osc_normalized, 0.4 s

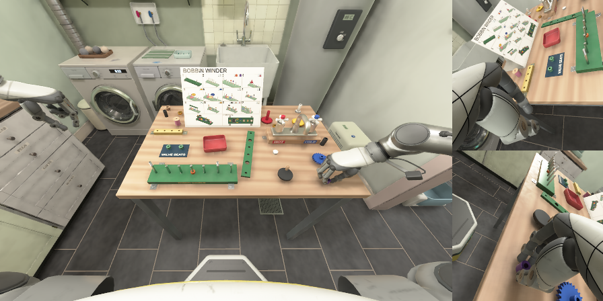R 420 -377 27, 0 0 -100, 16 99 0, 11, tips 16 37 135, 26 64 136, 7 64 136, -11 44 71. L 518 508 202, 0 -1 -100, -58 82 -1, 5, tips 16 -36 134, 17 -66 135, 7 -47 80, -11 -44 71. Base. Head 0 48. Camera 132 0 509, 67 0 -75, 0 -100 0

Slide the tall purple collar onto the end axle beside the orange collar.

[0.118, 0.392, 0.283, -0.002, 0.000, 0.180, 1.00, 0.005, 0.050, -0.015, -0.003, -0.014, -0.004, -0.006, -0.026, -0.009, 0.000, 0.000, -0.019, 0.000, 0.000, 0.000, 0.000, 0.000, 0.000, 0.91, 0.000, 0.000, 0.000, 0.000, 0.000, 0.000, 0.000, 0.000, 0.000, 0.000, 0.000, 0.000, 0.000, 0.000, 0.000, 0.000, 0.000]
